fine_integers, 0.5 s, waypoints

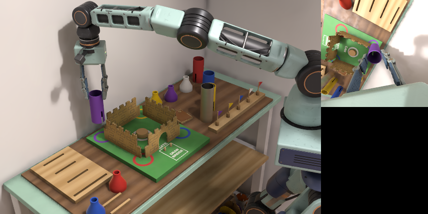R 717 27 216, 0 0 -100, 96 29 0, 46. Base. Camera 96 1203 986, 26 -80 -54, -95 -30 -2
71701,2668,21562,18723,25223,-17,4612,0,0,0

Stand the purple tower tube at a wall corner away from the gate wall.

71720,2658,19666,18674,25197,50,4268,-5,0,0
